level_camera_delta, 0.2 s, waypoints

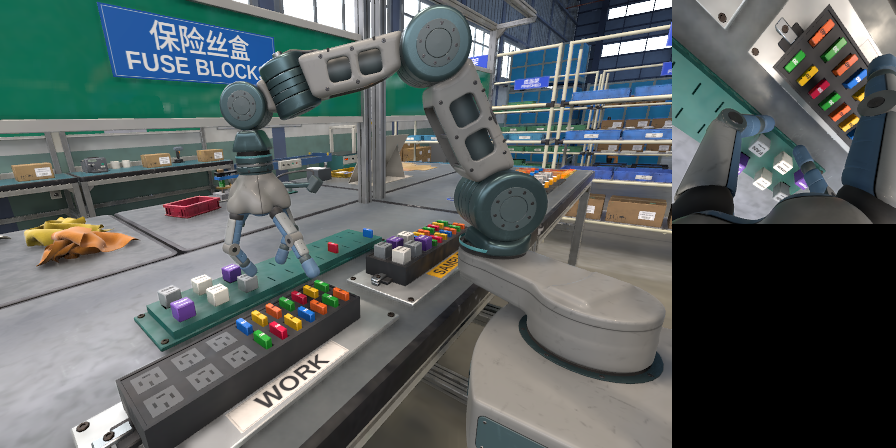R -135 225 537, 1 100 0, -68 0 -73, 42, tips 0 -30 158, 124 0 138, 0 31 158, -124 0 138. Base. Camera 326, -1 29 96, 100 4 0

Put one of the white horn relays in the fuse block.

R448503499500500501499t500500500i500500500m500499500r500500500 B500500500
